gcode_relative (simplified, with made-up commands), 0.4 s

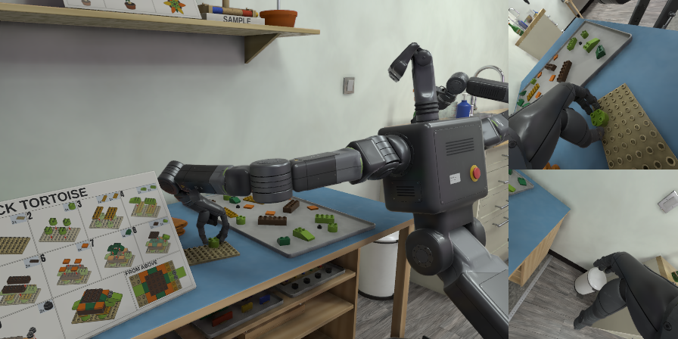R 320 -387 1004, 0 0 -100, 100 0 0, 96, tips 15 -12 123, 21 106 124, 4 106 125, -13 107 122, -28 104 102. L 364 563 771, 2 -2 -100, 10 100 -1, 31, tips 14 -23 124, 26 -70 125, 5 -68 125, -10 -43 56, -22 -42 51. Base. Camera -658 1149 1254, 79 -57 -23, -58 -81 0

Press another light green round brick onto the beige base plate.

T2 G91 G1 X-10.9 Y-33.7 Z29.7 A-0.2 B0.0 C-7.2 S44.2
T2 M100 (thumb) 1.1 -0.4 0.0
T2 M100 (index) -1.1 0.0 0.0
T2 M100 (middle) 1.0 -0.6 0.1
T2 M100 (ring) 0.1 0.8 2.4
T2 M100 (little) 0.0 1.3 3.8
